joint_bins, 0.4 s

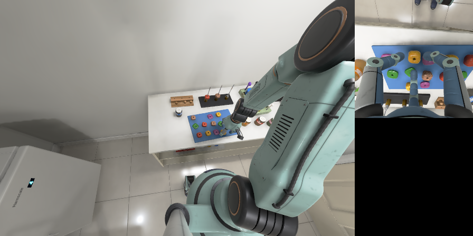R joints 14 30 134 6 12 -91, 330 -86 53, 0 0 -100, 32 95 0, 47, tips 0 -31 147, 27 16 147, -27 16 146. Torso joints 317. Base. Camera 34 211 731, 49 0 -87, 1 -100 0

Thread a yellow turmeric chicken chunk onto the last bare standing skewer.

127 144 125 136 115 113 85 128 128 128 128 128 128 128 128 128 128 128 128 128
